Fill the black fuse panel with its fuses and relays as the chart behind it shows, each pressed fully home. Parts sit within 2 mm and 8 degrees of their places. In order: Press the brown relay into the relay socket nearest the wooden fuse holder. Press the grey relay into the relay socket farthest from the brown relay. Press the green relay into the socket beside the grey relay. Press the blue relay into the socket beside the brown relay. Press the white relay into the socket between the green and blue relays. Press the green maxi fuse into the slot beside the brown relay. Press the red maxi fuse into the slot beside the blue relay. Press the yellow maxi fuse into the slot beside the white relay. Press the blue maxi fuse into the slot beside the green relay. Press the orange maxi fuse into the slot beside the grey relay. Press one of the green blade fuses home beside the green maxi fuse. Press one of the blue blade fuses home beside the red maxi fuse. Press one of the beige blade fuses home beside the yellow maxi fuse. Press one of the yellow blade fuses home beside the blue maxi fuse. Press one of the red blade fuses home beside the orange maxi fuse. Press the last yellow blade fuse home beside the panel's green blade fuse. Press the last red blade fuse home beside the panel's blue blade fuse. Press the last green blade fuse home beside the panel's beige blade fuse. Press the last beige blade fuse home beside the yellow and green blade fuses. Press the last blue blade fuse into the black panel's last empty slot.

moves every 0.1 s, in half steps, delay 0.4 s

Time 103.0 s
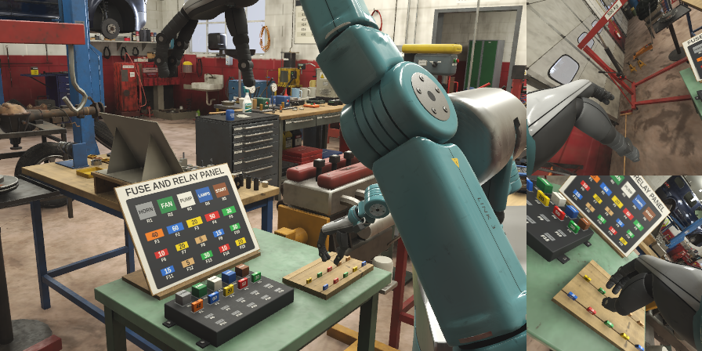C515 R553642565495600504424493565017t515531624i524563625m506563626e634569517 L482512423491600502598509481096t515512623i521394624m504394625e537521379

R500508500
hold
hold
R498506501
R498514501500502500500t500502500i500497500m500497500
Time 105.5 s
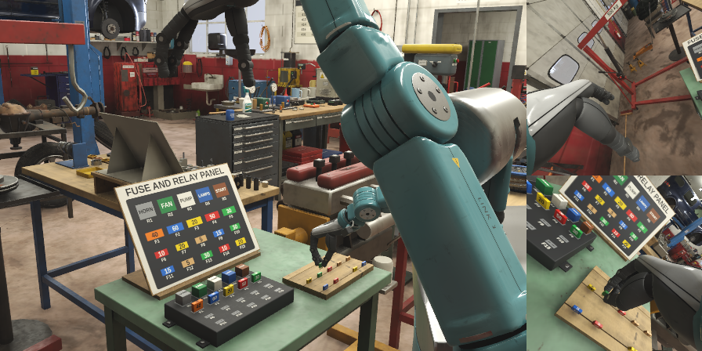C515 R541644561495600504425493566000t515538624i524553625m507553626e629573522 L482512423491600502598510481096t515512623i521394624m504394625e537521379

R411502460
R419506464
R444514473
R469518483
R488512494
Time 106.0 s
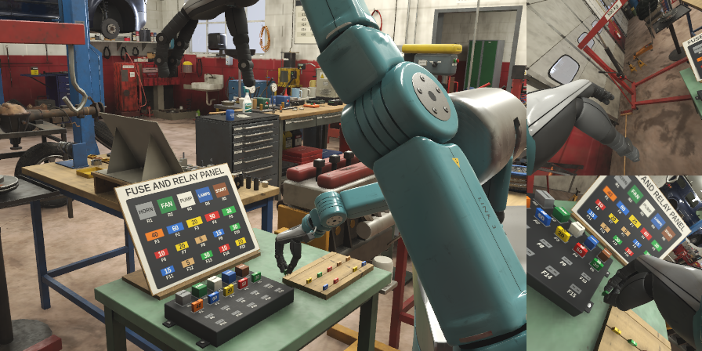C515 R514644549495600504425493566000t515538624i524553625m507553626e606579532 L482512423490600502598510481096t515512623i521394624m504394625e537521379

R496504498
hold
hold
R500504500
R501506502
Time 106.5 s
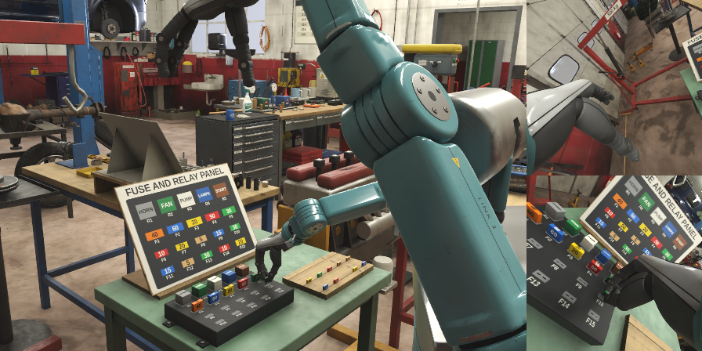C515 R506647545495600504425493566000t515538624i524553625m507553626e598581534 L482512423491600502598510481096t515512623i521394624m504394625e537521379

R501510502
R503514500
R502512499
hold
hold
R501514502t502515495i498493498m499491496
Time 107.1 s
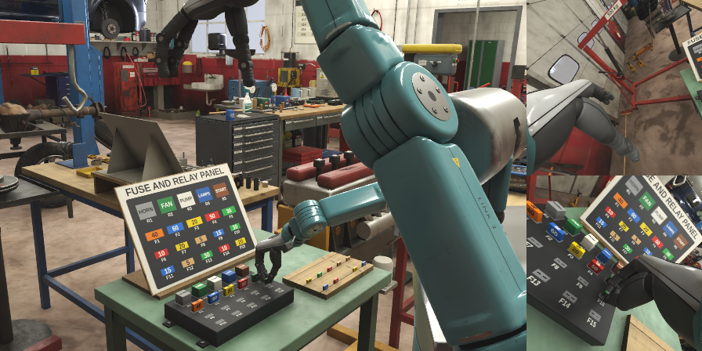C515 R506648545495600504425493566000t515538624i524553625m507553626e598582534 L482512423491600502598510481096t515512623i521394624m504394625e537521379

R503520500t503520493i497491497m498489494
R503524500t503520492
R502526499t503520492i498491496
R502524499
Rt502520492i498490496m501491495
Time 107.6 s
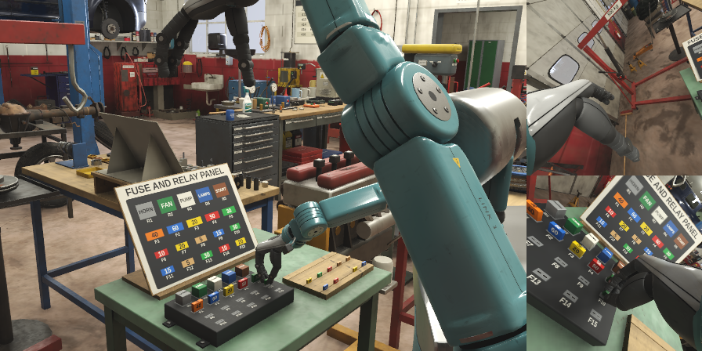C515 R506649545494600505425492566000t515538624i524553625m507553625e597582534 L482511423491600502598510481096t515512623i521394624m504394625e537521379

hold
hold
R501510502t501510497i499495498m499494498
R500502503t500499500i500500499m499499500
R500498503i500501500m499500500
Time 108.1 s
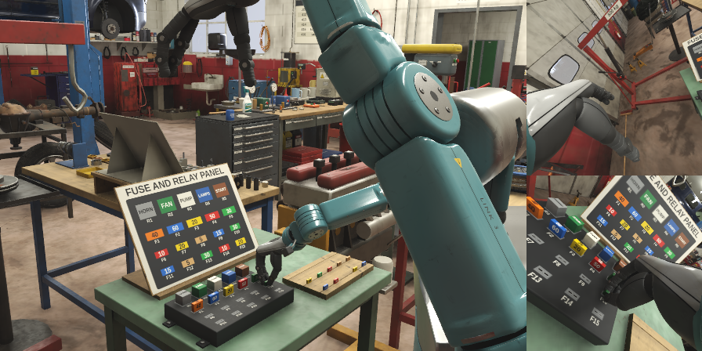C515 R506650545494600505425492566000t515539624i524554625m505553625e597582534 L482511423490600502598510481096t515512623i521394624m504394625e537521379

R501494502t500498500i500501500m499501499
R506482505i500502500m499502499
R517470512t500498500i500503500m499503500
R547474529t500495500i500506500m500506500
R576488547t499498500i500503500m501504500e577486482
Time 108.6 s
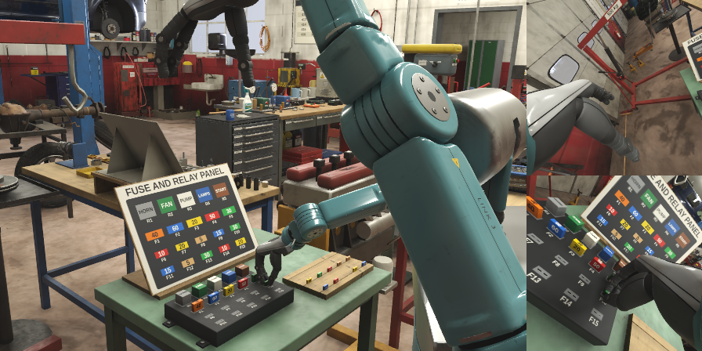C515 R506650545495600504425493566002t516537624i524555625m506554626e597582534 L482512423491600502598510481096t515512623i521394624m504394625e537521379

R594496557t500496500i499505500m501505500
R596498560
R599502560
R599502560t500499500m500501500
R599500560e557480466
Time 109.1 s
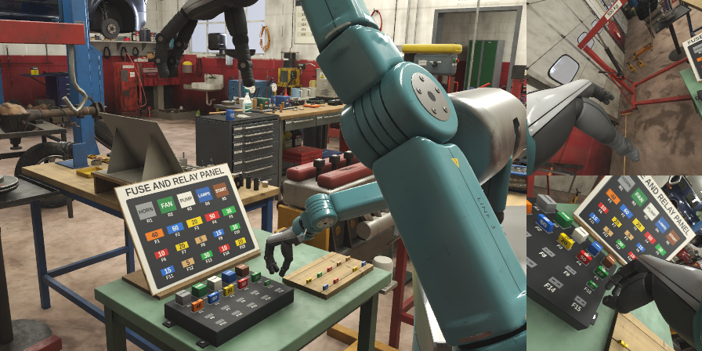C515 R518645552495600505425493566012t515533624i524560625m506560625e612579530 L482512423491600502598510481096t515512623i521394624m504394625e537521379

R597500561
R597500561
R599500560
R599500560
R596502560
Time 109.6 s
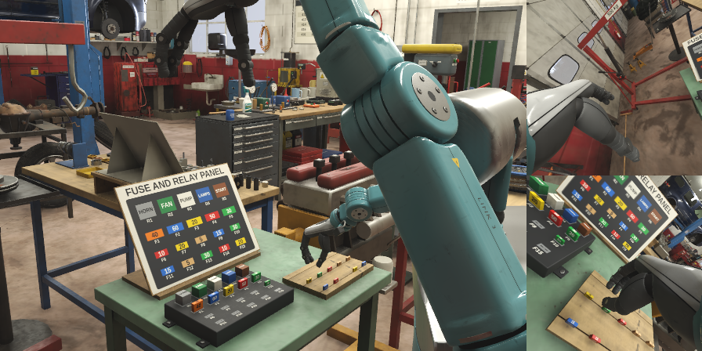C515 R541645566495600504425493566017t515531624i523563626m506563625e626574524 L482512423491600502598510481096t515512623i521394624m504394625e537521379

R591512556
R582526551
R553536533
R524538515502498499500
R506524505
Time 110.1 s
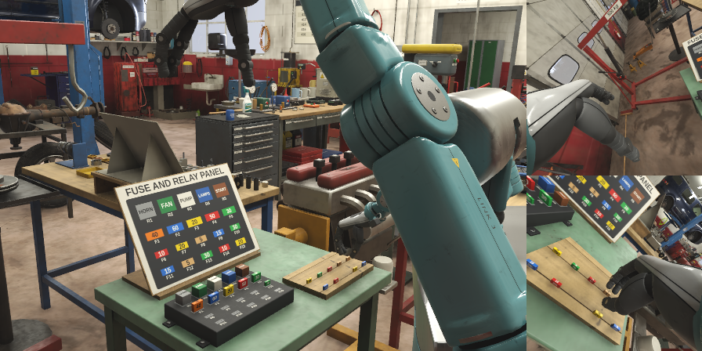C515 R567645582495600504425493566017t515531624i523563626m506563625e635572517 L482512423491600502598510481096t515512623i521394624m504394625e537521379

hold
R500500500
hold
hold
hold
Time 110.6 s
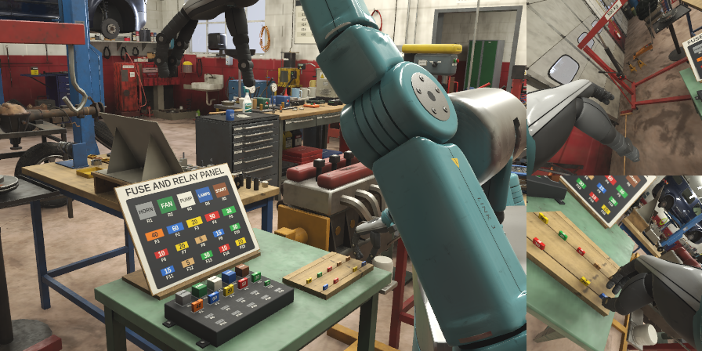C515 R579652590495600505424493565017t515531624i523563626m506563625e636582516 L482512423491600502598510481096t515512623i521394624m504394625e537521379

R500508500
R500514500500502500500t500502500i500497500m500497500
R498514501t500505500i500495500m500495500
R498512501i500494500m500495500
Rt500504500i500494500m500495500
R502504499t500504500i500494500m500495500
Rt500504500i500494500m500495500
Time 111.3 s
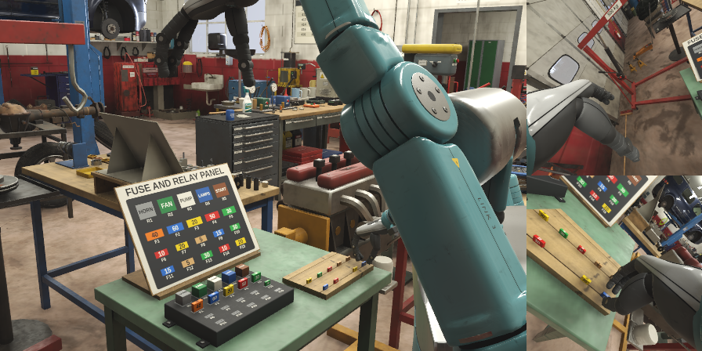C515 R579654590495600505425493566016t515531624i523563626m506562625e636582517 L482512423491600502598510481096t515512623i521394624m504394625e537521379

Rt500502500i500495500m500495500
Rt500504499i499497499m500499499
R500498500t501509496i499496497m500497497
R500484500t501514495i498494497m499495497
R496464498t501513495
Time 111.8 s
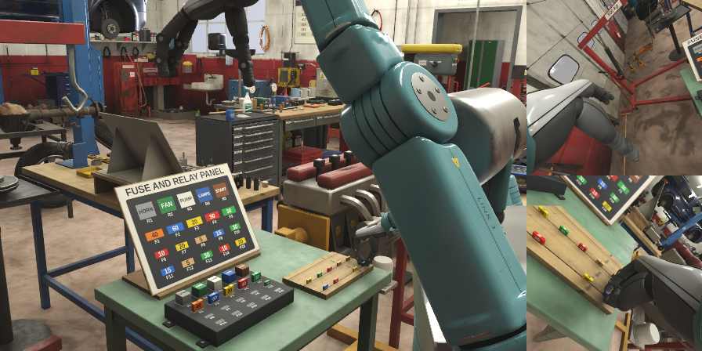C515 R579655590495600505425493566002t516537625i524554626m506554626e636583517 L482512423491600502598510481096t515512623i521394624m504394625e537521379

R479444486t501513496i498493497m499494498
R457436470m500494497
R433450455
R417472445
R411490440e474464515
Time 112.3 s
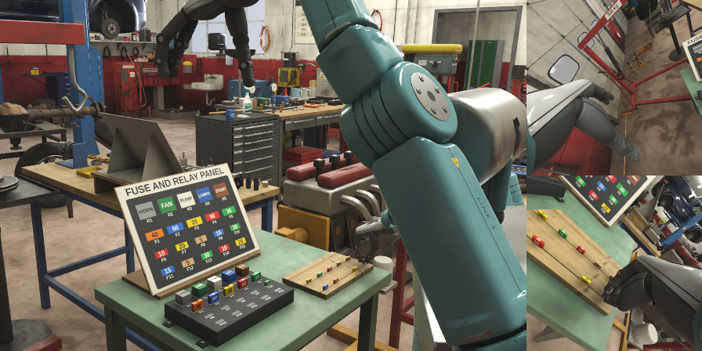C515 R578650590495600505425493566000t515538624i523554626m506554625e637578516 L482512423491600502598510481096t515512623i521394624m504394625e537521379

R410498438
R408500439
R408500439498500501500
R408500439
R410500438
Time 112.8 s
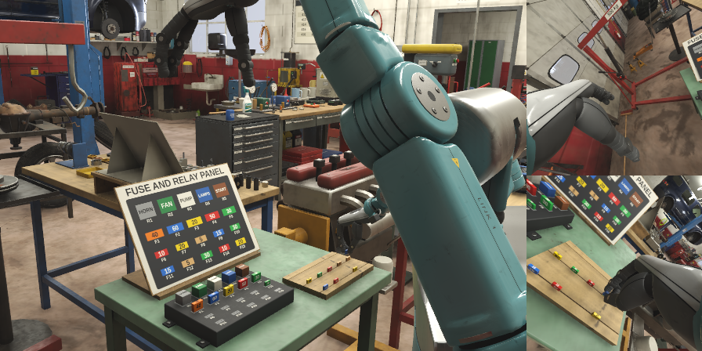C515 R562641578495600505425493566000t515538624i523553626m506554625e633567517 L482512423491600502598510481096t515512623i521394624m504394625e537521379

R410500438
R411500440
R409500441
R410500438
R410500438
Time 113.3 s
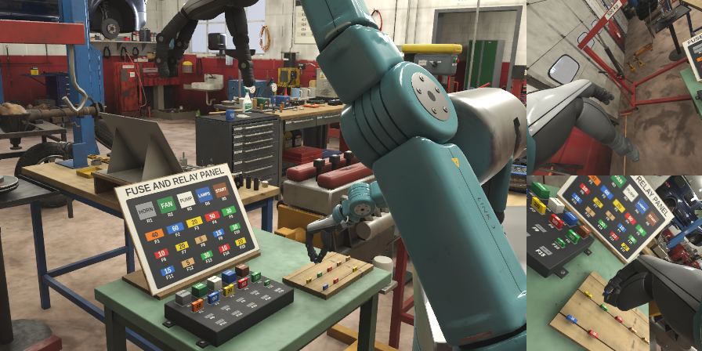C515 R535641560495600504425493566000t515538624i523553626m506554625e622572526 L482512423491600502598510481096t515512623i521394624m504394625e537521379

R411502440
R413508443
R423514448
R449524463
R475530481
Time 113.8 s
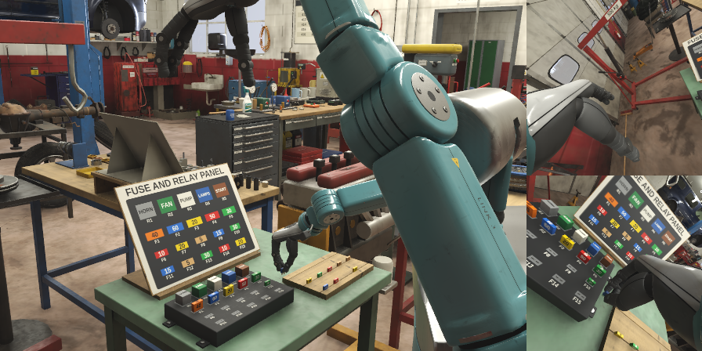C515 R514641546495600504425493566000t515538624i523553626m506554625e606578532 L482512423490600502598510481096t515512623i521394624m504394625e537521379

R492520493
R497506500
hold
hold
R500504500
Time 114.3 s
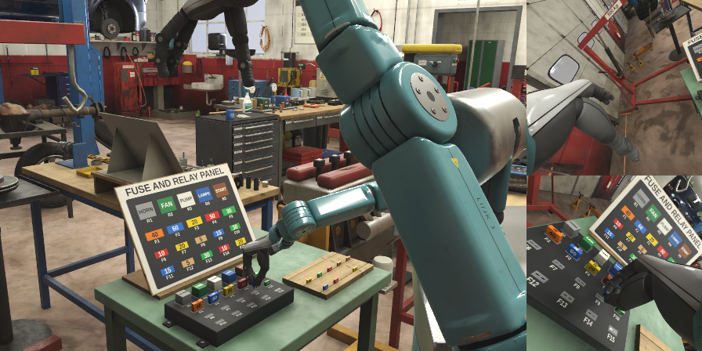C515 R498647535495600504425493566000t515538624i523553626m506554625e588585534 L482512423491600502598510481096t515512623i521394624m504394625e537521379

R500508500
R500512500
R502514499
R502512499
hold
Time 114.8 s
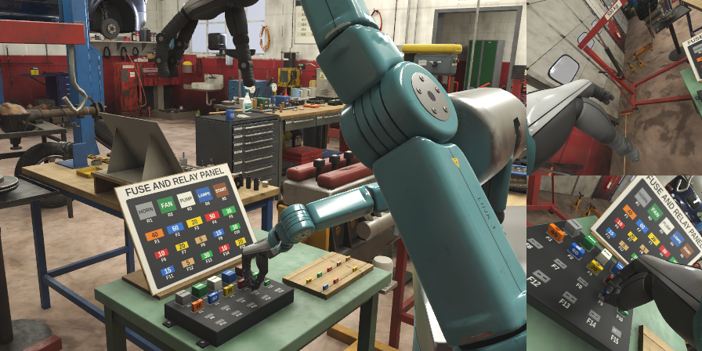C515 R497647535495600504425493566000t515538624i523553626m506554625e588585534 L482512423491600502598510481096t515512623i521394624m504394625e537521379

hold
R500514500t503518493i498490496m499492496
R500518500t503520492i498489495m499491495
R500522500m499491496
R502524499
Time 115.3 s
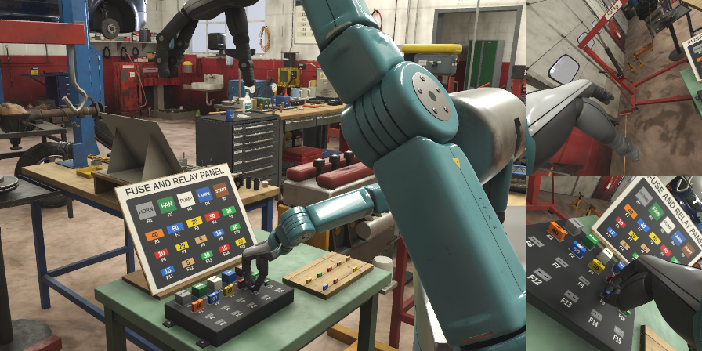C515 R497648535494600505425493566000t515538624i523553626m506554625e588585534 L482511423491600502598510481096t515512623i521394624m504394625e537521379

hold
Rt502520492i497489496
R501518502t502519492
hold
R501516502t502515495i498491497m500493497
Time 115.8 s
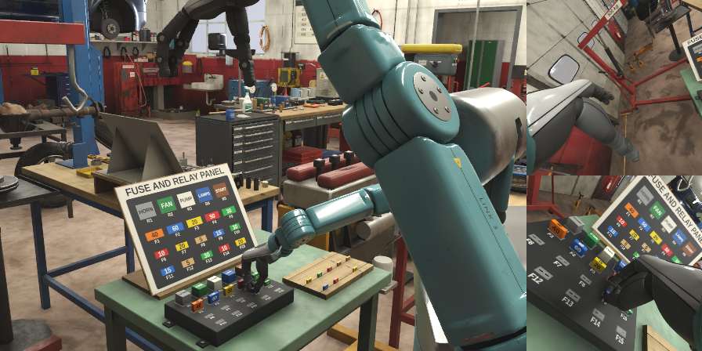C515 R497650534494600505425492566000t515539624i524553625m505554625e588585534 L482511423490600502598510481096t515512623i521394624m504394625e537521379

R500508500t501505499i500497499m500498499
R500502500t500499500i500501500m500501500
R500498500t500499500i500502500m500501500
R501494502t500498500i500502500m500502500
R504482505t500498500i500502500m500502500
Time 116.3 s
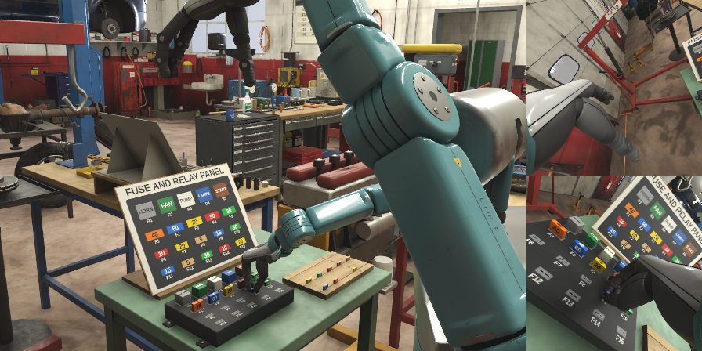C515 R497650535494600505425493566000t515539624i524553626m506554625e588585534 L482511423491600502598510481096t515512623i521394624m504394625e537521379

R514470512t500496500i500506500m500505500
R540474535t500496500m500505500
R566488560t500499500i500503499m501502500
R580498572t500498500i500503499m501503500
R584500574t500498500e581474484
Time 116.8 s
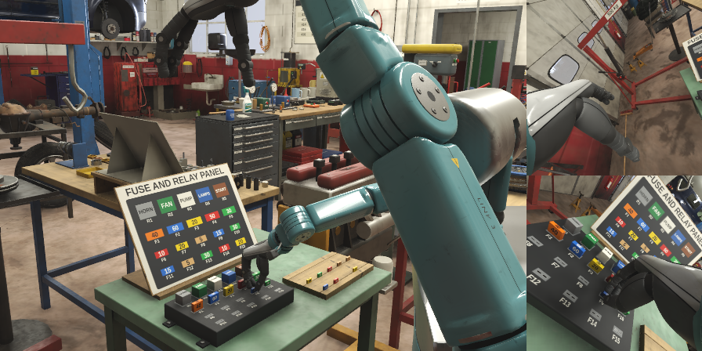C515 R498647535495600504425493566006t515535624i524556626m506557625e588585534 L482512423491600502598510481096t515512623i521394624m504394625e537521379

R586500576i500502500m500503500e577478479
R584498577
R584500577
R584500577
R586500576
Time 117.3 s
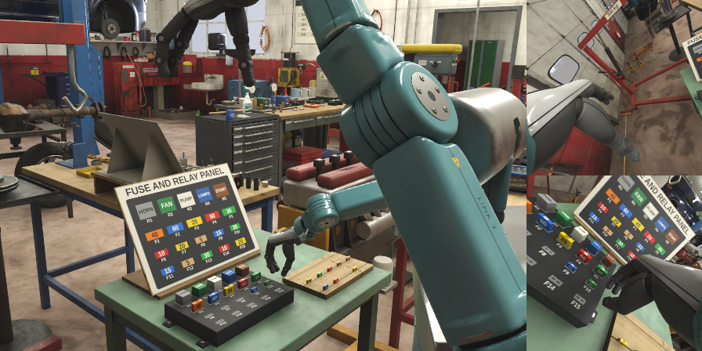C515 R516645551495600504425493566016t515532624i524562625m506562625e605578532 L482512423491600502598510481096t515512623i521394624m504394625e537521379

R586500576e534482482
R584500577
R584500577
R587502577
R584502577
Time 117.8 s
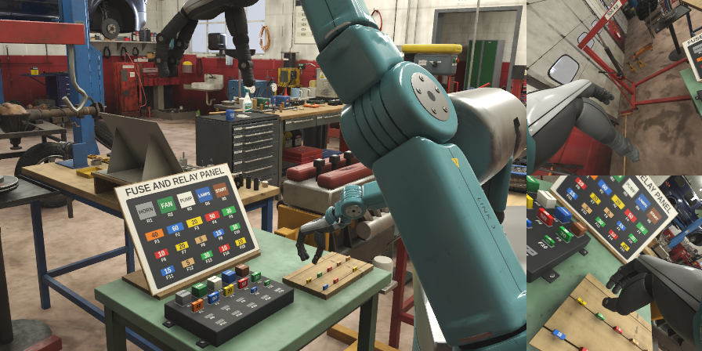C515 R541645573495600504425493566017t515531624i524563625m506563625e622571526 L482512423491600502598510481096t515512623i521394624m504394625e537521379

R578512572
R570526562502498499500
R546536540
R519536518
R504524505
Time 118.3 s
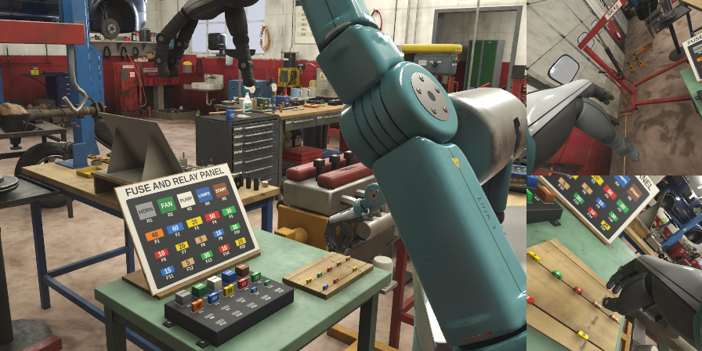C515 R561645592494600504425493566017t515531624i524563625m506563625e626573524 L482512423491600502598510481096t515512623i521394624m504394625e537521379

hold
hold
R500500500
hold
R501506502
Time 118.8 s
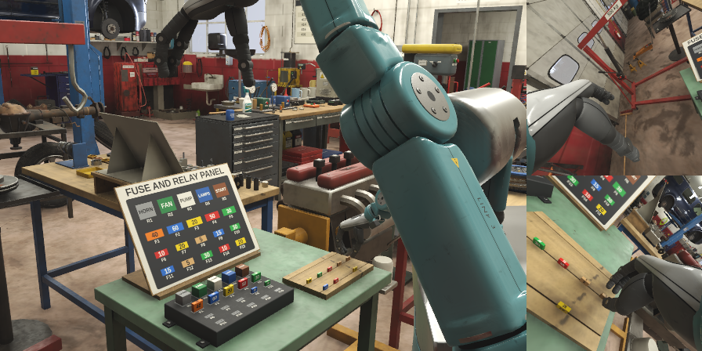C515 R569652599495600505425493565017t515531624i524563625m506563625e625581525 L482512423491600502598510481096t515512623i521394624m504394625e537521379

R501512502t500503500i500498500m500497500
R500514503t500505500i500496500m500495500
R498512501
R500508500t500504500i500496500m500495500
Rt500504500i500496500m500495500
R500502500t500504500i500496500m500495500
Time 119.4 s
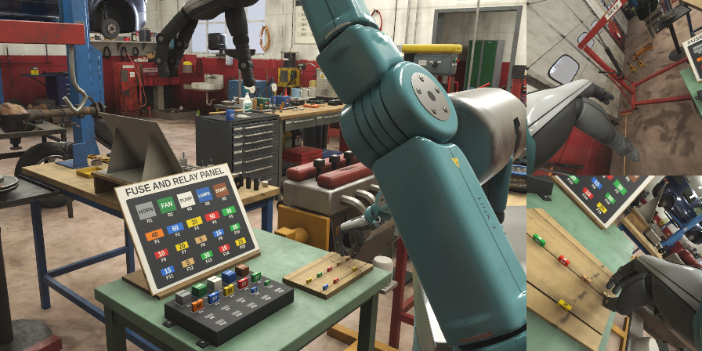C515 R569654599495600505425493565013t515533624i524561625m506561625e624582525 L482512423491600502598510481096t515512623i521394624m504394625e537521379

Rt500504500i500495500m500495500
Rt500499500i500495500m500500499
R500498500t501504499i499499500m500499499
R500484500t501510497i499498499m500497498
R498464497t502515495i499497498m499494497
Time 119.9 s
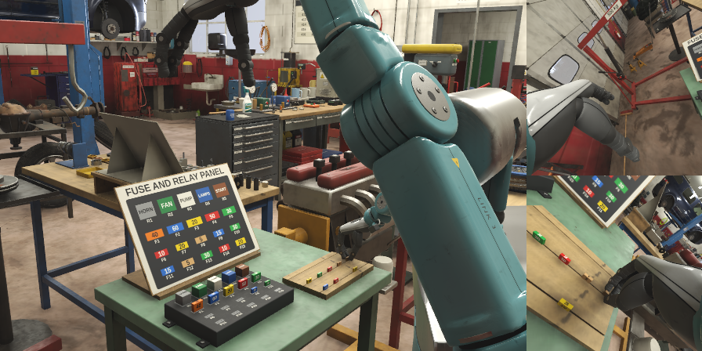C515 R569655599495600505425493565003t515537625i524556625m506555626e624582525 L482512423491600502598510481096t515512623i521394624m504394625e537521379

R481444482i499495497m499493497
R462436464i498493497m499492497
R443452445t501512496
R429474434
R421490430m500493497
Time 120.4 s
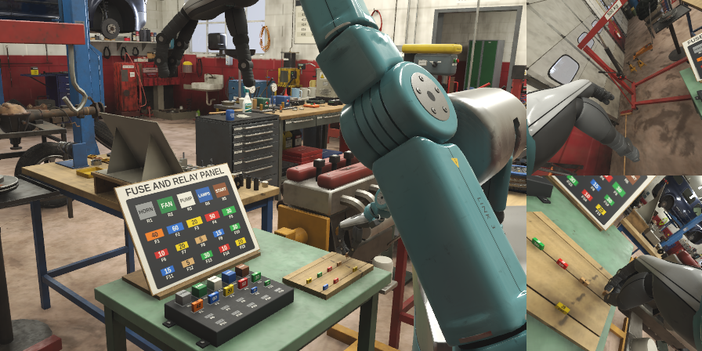C515 R568650599495600505425493565001t515539624i524555626m506555625e624581525 L482512423491600502598510481096t515512623i521394624m504394625e537521379

R420496428498502501500
R420500425
R420500425498500501500
R420500425
R421500427
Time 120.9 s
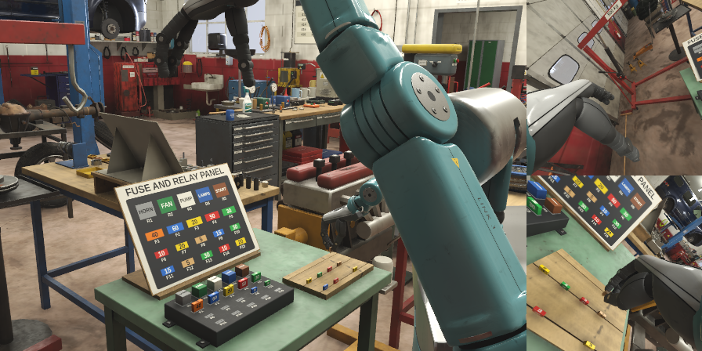C515 R549641581495600505425493565000t515539624i523555625m507554625e624567524 L482512423491600502598510481096t515512623i521394624m504394625e537521379

R421500427
R420500428
R420500428
R421500427
R420500425
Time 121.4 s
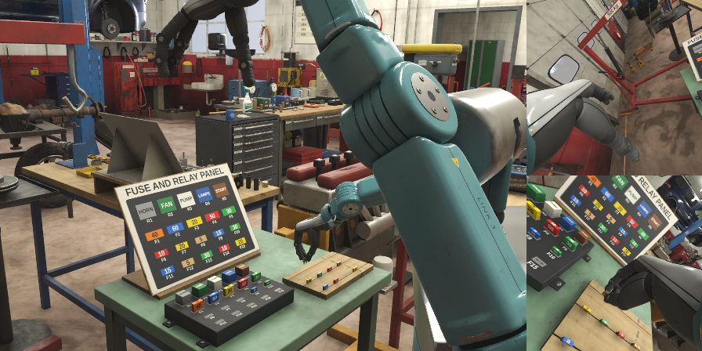C515 R528641562495600505425493565000t515539624i523555625m507554625e616570528 L482512423491600502598510481096t515512623i521394624m504394625e537521379

R420500425
R421500427i499494498
R421502427
R425508429
R431516437e416530496
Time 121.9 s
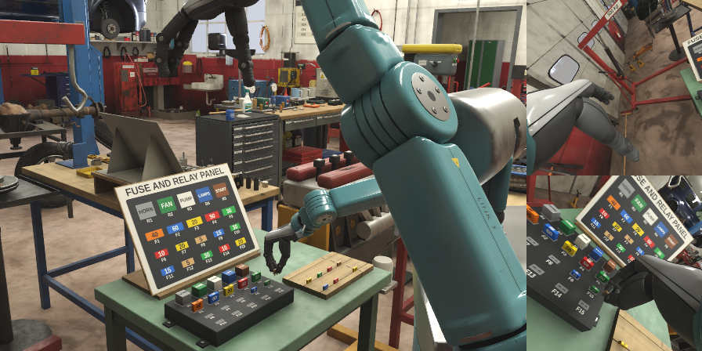C515 R510641544495600504425493566000t515539624i523555625m507554625e604577533 L482512423490600502598510481096t515512623i521394624m504394625e537521379

R456524458
R477528480
R494522492
hold
hold
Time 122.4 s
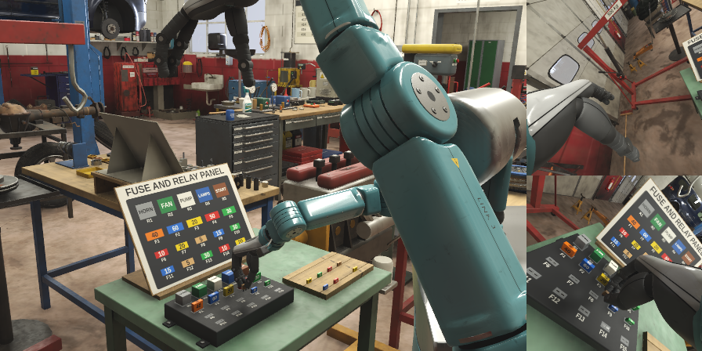C515 R490644526495600505425493566000t515539624i523555625m507554626e579588534 L482512423491600502598510481096t515512623i521394624m504394625e537521379

hold
R501502502
R503504500
R503510500
R500514500
hold
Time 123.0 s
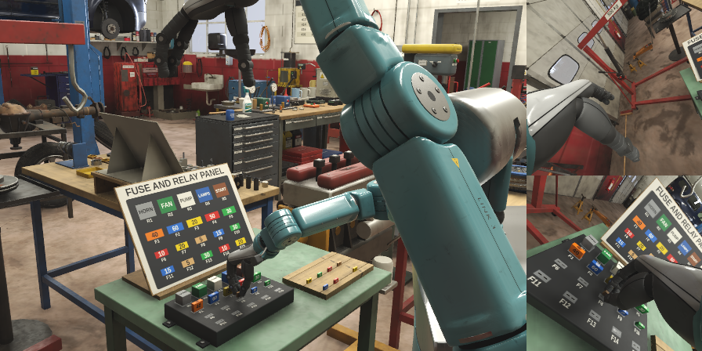C515 R489647525495600504425493565000t515539624i523555625m507554626e578589533 L482512423491600502598510481096t515512623i521394624m504394625e537521379

Rt500513495i499495498
hold
hold
R502514499t502518493i499493497m499490495
R503518498t502520492i499492497m499489494
